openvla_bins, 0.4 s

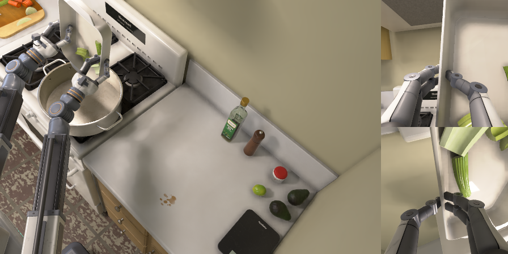R -321 -245 1164, 52 -81 29, -84 -54 0, 0, tips 0 -11 145, 12 5 145, -12 6 145. L -467 -382 1199, 65 -73 21, 76 64 -12, 0, tips 0 9 144, 12 -8 147, -12 -7 146. Camera 1272, 14 -52 -84

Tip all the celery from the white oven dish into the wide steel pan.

108 148 114 170 165 117 0 128 128 128 128 128 128 128 128 128 103 151 112 169 162 112 0 128 128 128 128 128 128 128 128 128
